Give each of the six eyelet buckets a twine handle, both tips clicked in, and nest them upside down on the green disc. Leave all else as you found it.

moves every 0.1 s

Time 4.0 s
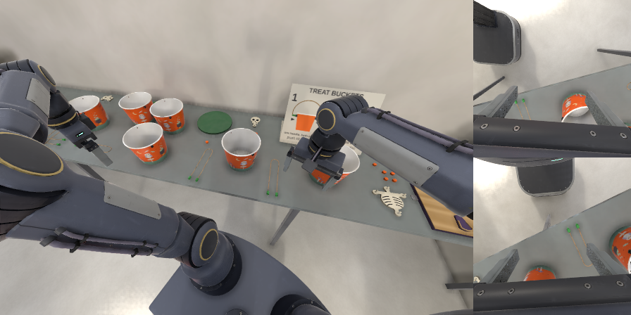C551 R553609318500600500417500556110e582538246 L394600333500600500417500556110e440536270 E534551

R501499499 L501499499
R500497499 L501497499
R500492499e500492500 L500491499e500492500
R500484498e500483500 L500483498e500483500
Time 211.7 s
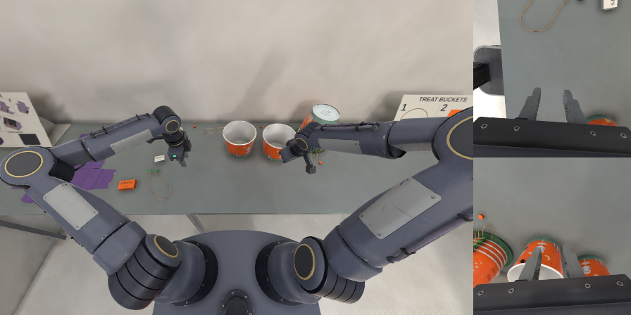C554 R556648353500595530407511465034e589541283 L446648350500600500500500600036e391584300 E500554

B500572497
B500570498
B500567498
B500561498
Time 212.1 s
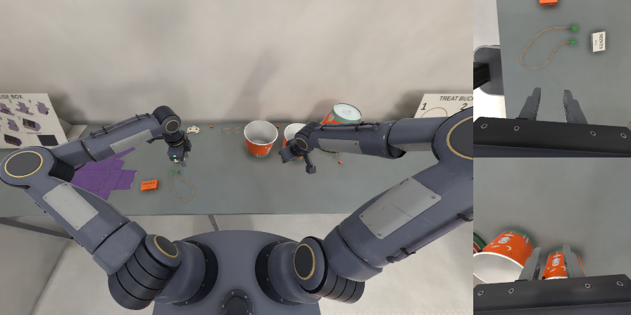C554 R557648353501595530407512465034e588541283 L447649350500600500500500600036e391584300 E500554

B500553498
B500546499
B500537499
B501529499
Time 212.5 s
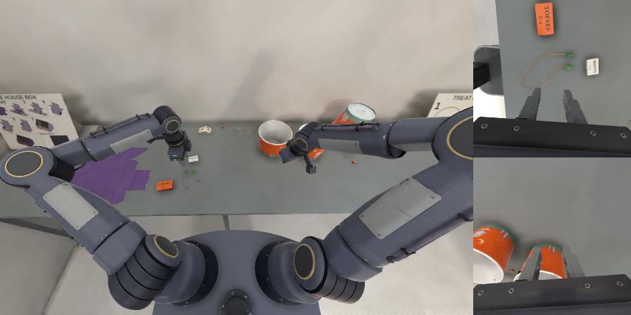C554 R557648353501595530407512465034e587541283 L447649350500600500500500600036e389584300 E500554

B501518499
hold
hold
hold
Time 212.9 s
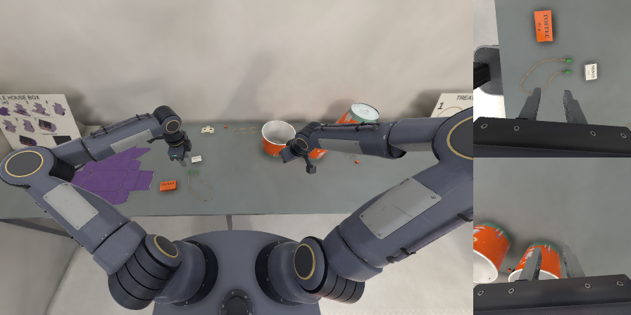C554 R557649353500595530407511465034e585541283 L447648350500600500500500600036e387584300 E500554

hold
hold
hold
hold
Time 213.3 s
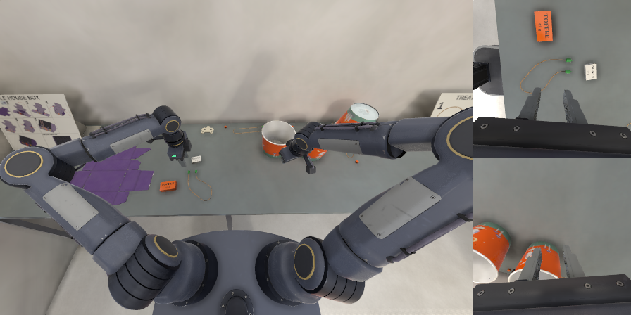C554 R556648353500595530407511464034e585541283 L446648350500600500500500600036e387584300 E500554

R499501507499493498506 L493499499500492500489
R497502515499486495500 L484499498500484500500
R496502519498482494500 L480500498500480500500
R496502519498482494500 L480500498500480500500e493497487
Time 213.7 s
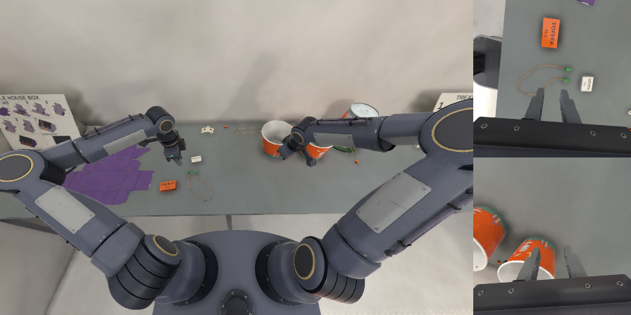C554 R555649359501596528417516447040e585543288 L440649350500600500478500598025e385582296 E500554

R497502519498482494500 L480499498500480500500e493498487
R496502519499482494500 L480499498500480500500
R496502519499482494500 L480499498500480500500
R496502519499482494500 L480500498500480500500
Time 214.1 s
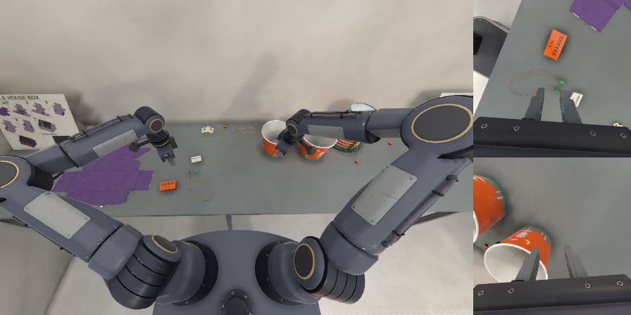C554 R553650367502597526435521427040e586548296 L432648350500600500451500587025e383580290 E500554

R497502520498482494500 L480500498500481500500
R497502520498482494500 L481500498500481500500e496497489
R497502519499482494500 L481499498500480500500e496498490
R496502519499482494500 L480499498500480500500e496497489
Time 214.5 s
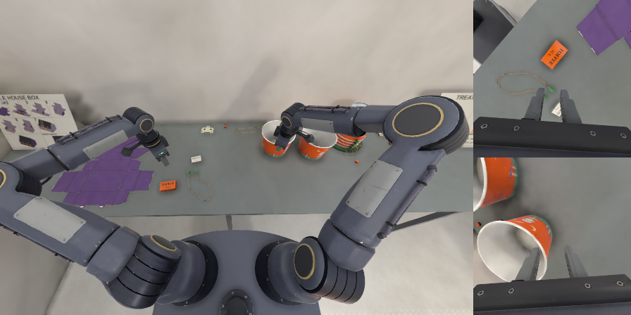C554 R552652375504597524457523413040e585553303 L424649349500600500429500571025e381578285 E500554

R497502519499482494500 L480499498500480500500e497496490
R497502518499483495500 L482499498500481500500e498496491
R498501511499490497500 L489499498500488501500e499498495
R500500504500496498500
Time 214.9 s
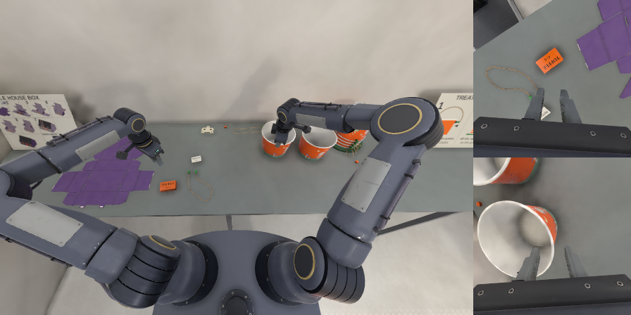C554 R551653382506597523476523406040e584558309 L418649349500600500416500554025e380577281 E500554

hold
hold
hold
hold
R500512503 L493500499500492500500
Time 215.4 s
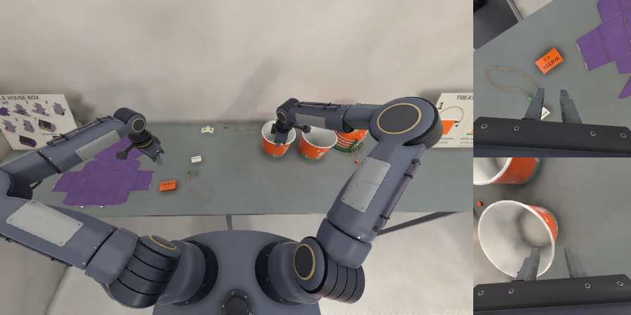C554 R551652382506597523477524406040e584558309 L418649349499600500416500554025e380577281 E500554

R500525506 L485500498500484500500
R501532507 L479499498501480500500
R501527506500500500460 L480499498501481500500
R502516502 L481499498500480500500
